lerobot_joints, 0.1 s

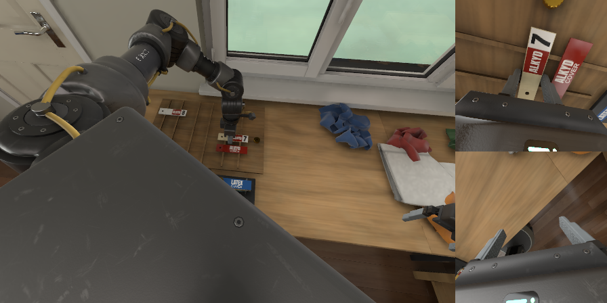R joints 91 45 -111 96 -70 -1 141, 517 -357 895, 0 0 -100, 0 -100 0, 110. L joints 79 40 -122 91 -51 -9 83, 481 342 756, 0 0 -100, -84 -55 0, 43. Torso joints 780. Head 40 60. Camera 101 43 1459, 38 32 -87, 64 -77 0
{"right_j1.pos": 91.2, "right_j2.pos": 45.2, "right_j3.pos": -110.6, "right_j4.pos": 96.2, "right_j5.pos": -70.3, "right_j6.pos": -1.2, "right_j7.pos": 140.7, "right_grip.pos": 100, "left_j1.pos": 78.8, "left_j2.pos": 39.9, "left_j3.pos": -121.8, "left_j4.pos": 90.6, "left_j5.pos": -51.2, "left_j6.pos": -8.9, "left_j7.pos": 83.3, "left_grip.pos": 39, "t1.pos": 779.8, "pan.pos": 39.9, "tilt.pos": 60.1}

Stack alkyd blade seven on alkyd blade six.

{"right_j1.pos": 91.2, "right_j2.pos": 45.2, "right_j3.pos": -110.6, "right_j4.pos": 96.2, "right_j5.pos": -70.3, "right_j6.pos": -1.2, "right_j7.pos": 140.6, "right_grip.pos": 100, "left_j1.pos": 78.9, "left_j2.pos": 39.9, "left_j3.pos": -121.8, "left_j4.pos": 90.7, "left_j5.pos": -51.2, "left_j6.pos": -8.9, "left_j7.pos": 83.3, "left_grip.pos": 25, "t1.pos": 779.8, "pan.pos": 39.8, "tilt.pos": 60.0}
